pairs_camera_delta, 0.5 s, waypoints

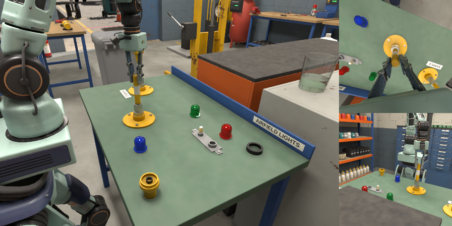R -142 -148 934, 1 87 50, -88 -23 41, 26. Base. Camera 1335, 0 -87 -49

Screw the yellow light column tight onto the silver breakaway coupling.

position x=+0 y=+0 z=+0 rotation rx=+0.0 ry=+0.1 rz=+0.1 grip=-26 | base forward=+0 left=+0 turn_left=+0.0
